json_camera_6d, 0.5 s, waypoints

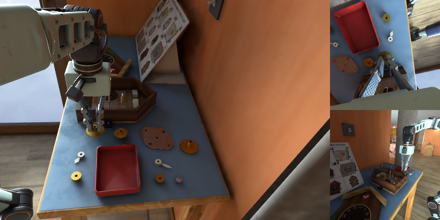R -197 39 629, -13 75 65, -98 0 -20, 11. Camera 540, 13 -74 -66
{"arm": {"position": [-0.197, 0.039, 0.629], "rotation": [0.147, 0.667, -0.731, -0.981, 0.002, -0.195], "gripper": 0.011}}

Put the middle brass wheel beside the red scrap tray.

{"arm": {"position": [-0.202, 0.060, 0.647], "rotation": [0.146, 0.668, -0.729, -0.981, 0.005, -0.192], "gripper": 0.000}}
